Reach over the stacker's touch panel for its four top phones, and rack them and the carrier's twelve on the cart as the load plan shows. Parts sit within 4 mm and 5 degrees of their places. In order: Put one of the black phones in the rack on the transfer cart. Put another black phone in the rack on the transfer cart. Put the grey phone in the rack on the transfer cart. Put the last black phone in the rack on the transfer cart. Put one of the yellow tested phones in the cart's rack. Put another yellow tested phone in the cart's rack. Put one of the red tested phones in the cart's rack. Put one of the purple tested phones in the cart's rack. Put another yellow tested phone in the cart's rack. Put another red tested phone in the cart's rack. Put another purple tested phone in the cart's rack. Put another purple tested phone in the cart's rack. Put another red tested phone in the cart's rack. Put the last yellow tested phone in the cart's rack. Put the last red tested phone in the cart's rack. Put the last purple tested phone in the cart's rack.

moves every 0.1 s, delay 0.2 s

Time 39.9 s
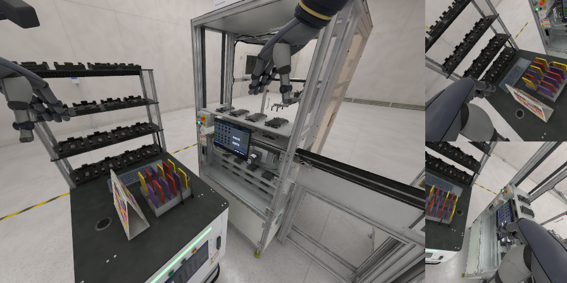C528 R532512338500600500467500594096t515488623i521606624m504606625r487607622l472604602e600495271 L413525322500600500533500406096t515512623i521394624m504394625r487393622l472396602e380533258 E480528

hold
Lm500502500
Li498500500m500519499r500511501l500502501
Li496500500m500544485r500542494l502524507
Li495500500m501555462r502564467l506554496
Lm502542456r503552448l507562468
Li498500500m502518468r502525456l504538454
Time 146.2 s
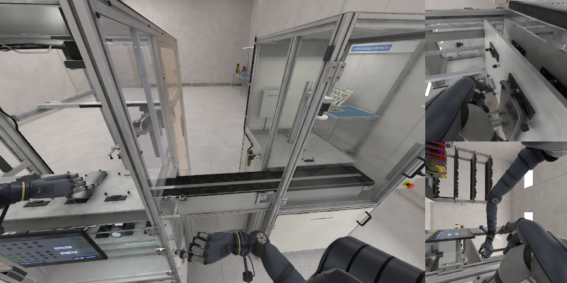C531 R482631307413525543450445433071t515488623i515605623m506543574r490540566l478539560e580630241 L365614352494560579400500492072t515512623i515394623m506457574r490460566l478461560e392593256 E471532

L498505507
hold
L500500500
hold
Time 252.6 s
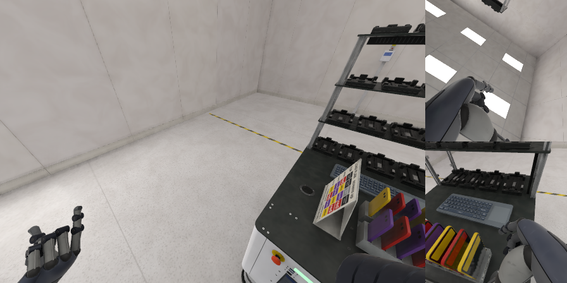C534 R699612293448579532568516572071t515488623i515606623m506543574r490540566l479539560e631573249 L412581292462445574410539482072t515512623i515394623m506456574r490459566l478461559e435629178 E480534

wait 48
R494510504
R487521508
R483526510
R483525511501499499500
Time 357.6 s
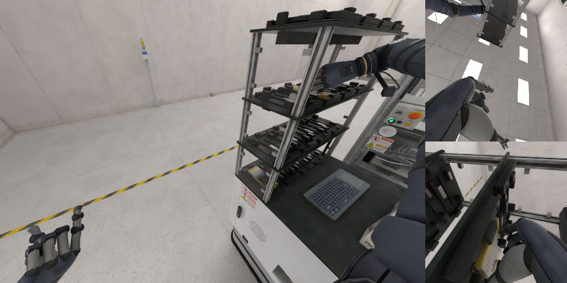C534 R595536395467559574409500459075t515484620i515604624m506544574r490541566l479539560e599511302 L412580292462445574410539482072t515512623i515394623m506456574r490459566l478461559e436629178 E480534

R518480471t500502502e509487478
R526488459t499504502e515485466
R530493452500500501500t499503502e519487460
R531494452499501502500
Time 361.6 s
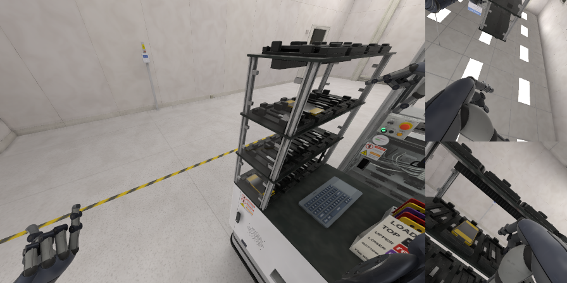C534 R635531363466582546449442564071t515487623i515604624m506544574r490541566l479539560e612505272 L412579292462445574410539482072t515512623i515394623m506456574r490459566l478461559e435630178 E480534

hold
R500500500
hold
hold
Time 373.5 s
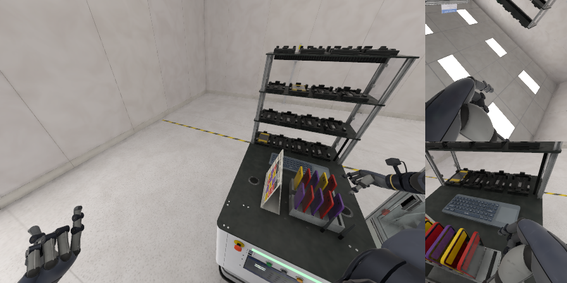C534 R654632358440579514541516590071t515487623i515604624m506544574r490541566l479539560e625547288 L412580292462445574410539482072t515512623i515394623m506456574r490459566l478461559e435629178 E480534

hold
hold
hold
hold
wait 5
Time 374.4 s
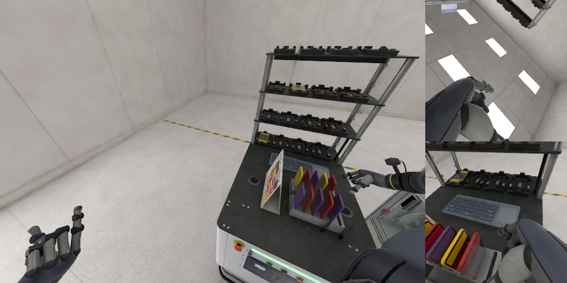C534 R654632358440579514541516590071t515487623i515604624m506544574r490541566l479539560e625546288 L412580292462445574410539482072t515512623i515394623m506456574r490459566l478461559e436629178 E480534

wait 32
R492511502
R484521505
R480526505
R481524505
R482522503
R485517501
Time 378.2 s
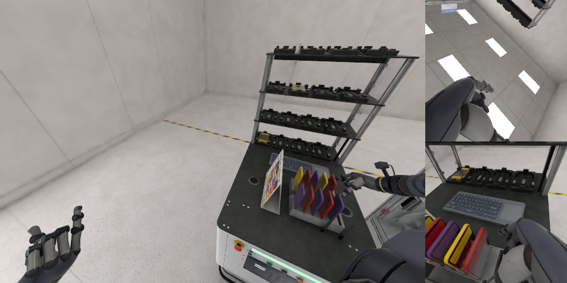C534 R649639360440579514541516590071t515487623i515604624m506544574r490541566l479539560e625549288 L412580292462445574410539482072t515512623i515394623m506456574r490459566l478461559e436629178 E480534

R492510500
hold
R500500500
hold
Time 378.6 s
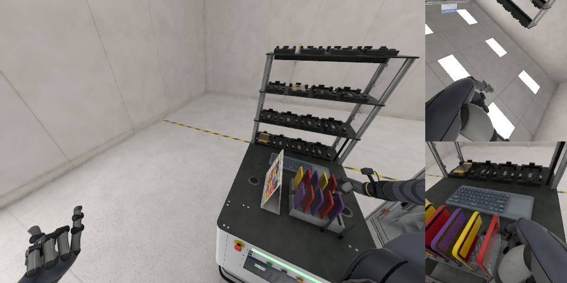C534 R643646361440579514541516590071t515487623i515604624m506544574r490541566l479539560e626553286 L412580292462445574410539482072t515512623i515394623m506456574r490459566l478461559e436629178 E480534

Rt500501500i500499500
Rt500509501i500491501
Rt500512502i500488501
Rt500516501i500502499
Rt500513500
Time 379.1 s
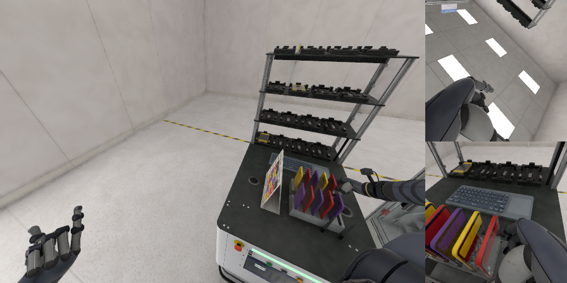C534 R643646361440579514541516590063t515493624i515597626m506544574r490541566l479539560e626553286 L412580292462445574410539482072t515512623i515394623m506456574r490459566l478461559e436629178 E480534

Rt500511500
Rt500512500
Rt500512500
Rt500503500i500493502r500500499l500500499
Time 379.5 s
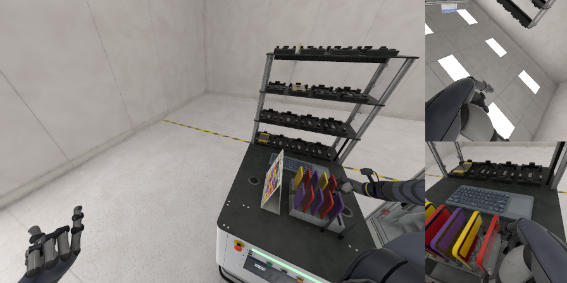C534 R643646361440579514541516590049t515508624i515601625m506544574r490541566l479539560e626553286 L412580292462445574410539482072t515512623i515394623m506456574r490459566l478461559e436629178 E480534

Rt500508499i500484503m500500498r500500497l500501498
Rt501518498i501475503m500500497l501500497
Rt502524496i501474501m500500497r500500497l501501497
Rt502526496m500500497r500500497
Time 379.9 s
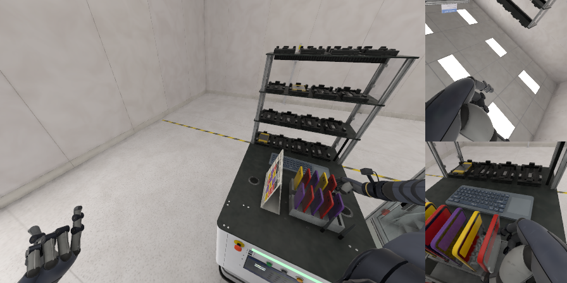C534 R643646361440579514541516590045t515511625i515598626m506544573r490541565l478539558e626553286 L412580292462445574410539482072t515512623i515394623m506456574r490459566l478461559e436629178 E480534

Rm500500497r500500497l501500498
Rm500500497r500500497l500500498
Rm500500497r500500497l500500498
hold
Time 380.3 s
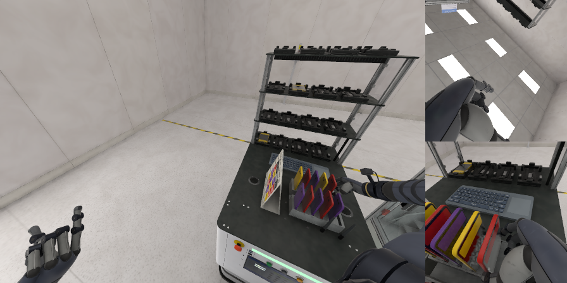C534 R643646361440579514541516590043t515512625i516597626m506544569r490541561l479539555e626553286 L412580292462445574410539482072t515512623i515394623m506456574r490459566l478461559e436629178 E480534

Rm500500497r500501497l500501498
R500499500
R499488500m500500497l500501498
R499474500500499500500m500501498r499501498
R499462501e489463514
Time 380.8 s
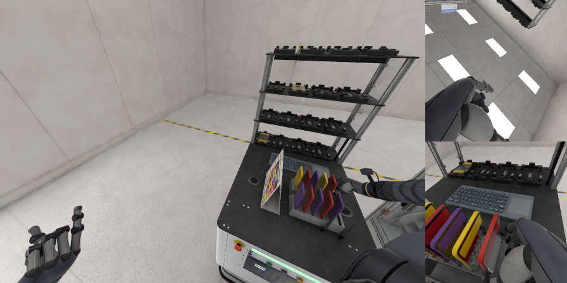C534 R643646361440579514541516590043t515512625i515597626m506544565r490541557l479541552e626553286 L412580292462445574410539482072t515512623i515394623m506456574r490459566l478461559e435629178 E480534

R499457500
R500456500
R500457500
R500458499
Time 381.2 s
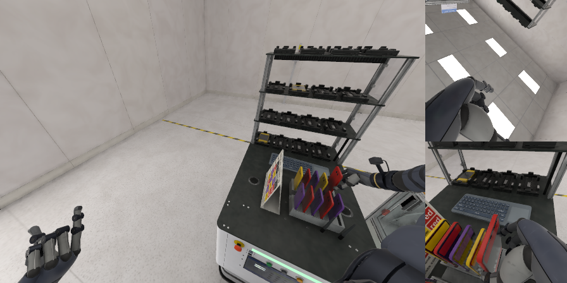C534 R643630361440579513541515590044t515512624i515597626m506545563r490542556l478541551e622539291 L412580292461445574410539482072t515512623i515394623m506456574r490459566l478461559e436629178 E480534

R501457499501499499500
R501455499503496498500
R501454498505492498500
R503460496508489497500
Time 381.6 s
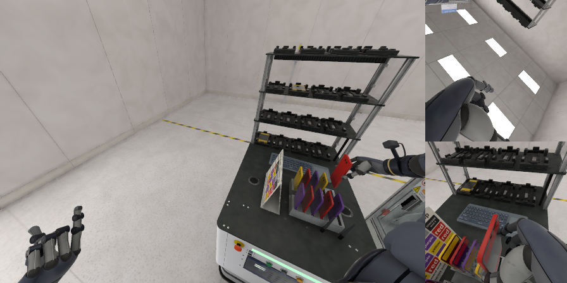C534 R643612361441580514540514591044t515512624i515597626m506545563r490542556l478541551e617525291 L412580292462445574410539482072t515512623i515394623m506456574r490459566l478461559e436629178 E480534

R505467495510487496500
R505473495511486495500
R504476496511486495500
R503479495511486495500t503524496i500476501m500500499r500501500l500501499
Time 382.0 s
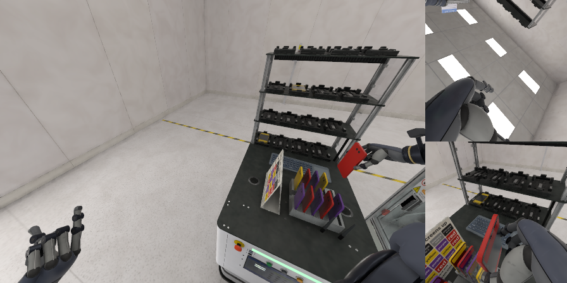C534 R645596359443581514525500597044t515512624i515597626m506545563r490542556l478541551e616518287 L412580292462445574410539482072t515512623i515394623m506456574r490459566l478461559e436629178 E480534

R502480494511486495500
R501482494510486495500
R501483494510486494500
R501485494511486494500
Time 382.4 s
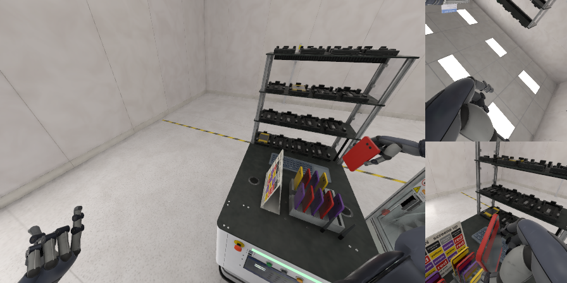C534 R646587357447583516503483599044t516512625i514597625m506545562r490543556l478542551e618518282 L412580292462445574410539482072t515512623i515394623m506456574r490459566l478461559e436629178 E480534

R500486493511486494500e505505497
R499488493511486495500e504506498
R498490493511486495500
R497492492510486494500
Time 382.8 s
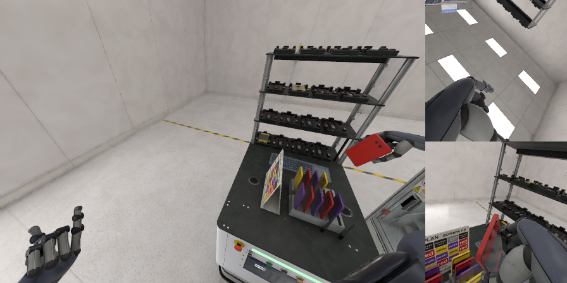C534 R646581354451585519481469593044t516512625i514597625m506545562r490543556l478542551e620520280 L412580292462445574410539482072t515512623i515394623m506456574r490459566l478461559e435629178 E480534

R497493492510486494500
R497495491511486494500t500524496i502476501
R496496491511486494500
R495499491511487494500
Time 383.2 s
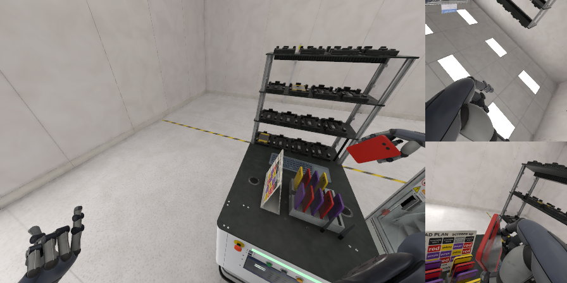C534 R646578351454586522459458581044t516512625i514597625m506545562r490543556l478542551e622522278 L412580292462445574410539482072t515512623i515394623m506456574r490459566l478461559e436629178 E480534

R494501491511487494500
R493502490511486494500
R493503489511486494500
R494504490509488494500
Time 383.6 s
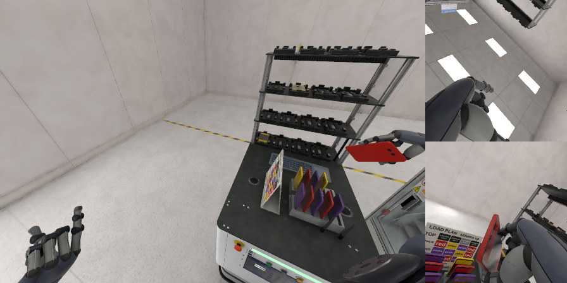C534 R644578348458586528441450563044t515512624i514597625m506545562r490543556l478542551e623524276 L412580292462445574410539482072t515512623i515394623m506456574r490459566l478461559e436629178 E480534

R495503493507491495500
R497501496505494498500
hold
hold
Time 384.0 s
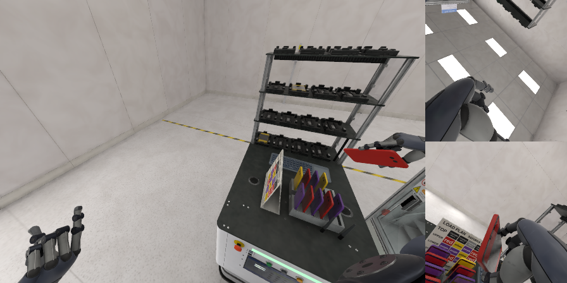C534 R641580344460586532428448546044t515512624i515597625m506545562r490543556l478542551e624525275 L412580292462445574410539482072t515512623i515394623m506456574r490459566l478461559e436629178 E480534

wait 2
R499499499
B500500504
B500500514
B500500528
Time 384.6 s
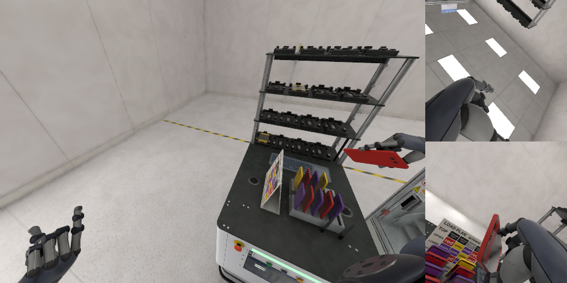C534 R641580344459585532427448545044t515512624i515597625m506545562r490543556l478542551e624526275 L412580292462445574410539482072t515512623i515394623m506456574r490459566l478461559e436629178 E480534

R498499501 B500500542
R497499502 L498501500 B500500553
B500500561
L498500499 B499500568
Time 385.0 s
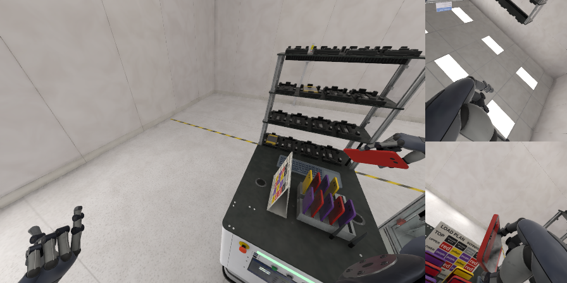C534 R641580344459585533428448545044t515512624i515597625m506545562r490543556l478542551e624526275 L412580292462445574410539482072t515512623i515394623m506456574r490459566l478461559e435629178 E480534

R499499500 B499500574
B499500578
B499500577
B499500574
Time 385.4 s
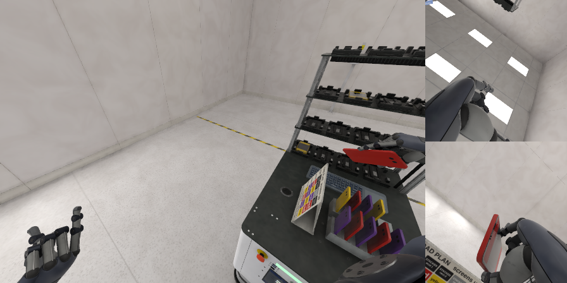C534 R641580345459585532427448545044t515512624i515597625m506545562r490543556l478542551e624526275 L411580291462445574410539482072t515512623i515394623m506456574r490459566l478461559e435629178 E480534

B499500571
B499500564
B499500555
R501499499 B499500544
